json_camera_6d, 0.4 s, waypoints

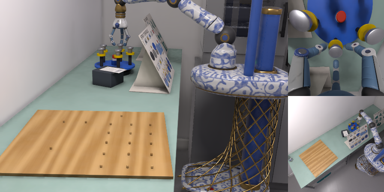R -142 -316 2110, -3 95 31, -79 -21 58, 57, tips 0 -36 146, 32 18 146, -32 18 146. Base. Camera 530, 2 -95 -32
{"arm": {"position": [-0.142, -0.316, 2.110], "rotation": [-0.616, 0.228, -0.754, -0.787, -0.211, 0.579], "gripper": 0.057, "thumb": [0.000, -0.036, 0.146], "index": [0.032, 0.018, 0.146], "middle": [-0.032, 0.018, 0.146]}, "base": [0.000, 0.000, 0.000]}

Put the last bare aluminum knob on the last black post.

{"arm": {"position": [-0.138, -0.373, 2.065], "rotation": [-0.616, 0.228, -0.754, -0.787, -0.211, 0.579], "gripper": 0.057, "thumb": [0.000, -0.035, 0.146], "index": [0.032, 0.018, 0.146], "middle": [-0.032, 0.019, 0.146]}, "base": [0.000, 0.000, 0.000]}
